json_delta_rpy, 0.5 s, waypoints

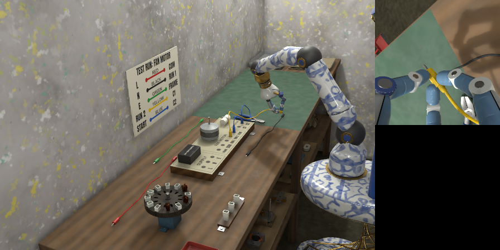R 426 -271 90, -30 -27 -91, 83 39 -39, 12, tips 0 -21 147, 11 1 144, -9 -1 143. Base. Camera -46 1562 866, 43 -80 -41, -89 -45 -6

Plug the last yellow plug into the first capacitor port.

{"arm": {"position": {"x": 57.1, "y": 66.0, "z": 16.9}, "rotation": {"roll": 15.9, "pitch": -28.4, "yaw": -16.3}, "grip": 0.00, "thumb": {"thumb_x": 0.0, "thumb_y": -0.1, "thumb_z": 0.0}, "index": {"index_x": -18.0, "index_y": -2.9, "index_z": -10.3}, "middle": {"middle_x": 17.0, "middle_y": -0.3, "middle_z": -8.8}}}
